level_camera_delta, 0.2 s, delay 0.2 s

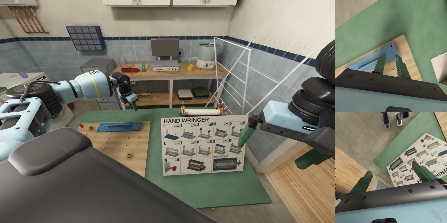R 247 248 145, 0 100 0, -89 0 46, 110. L -222 450 575, 9 99 13, 79 1 -61, 29. Base. Head 27 40. Camera 1441, 0 64 77, 100 0 0

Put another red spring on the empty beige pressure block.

R500500500 L402517501507466496500 B500500500
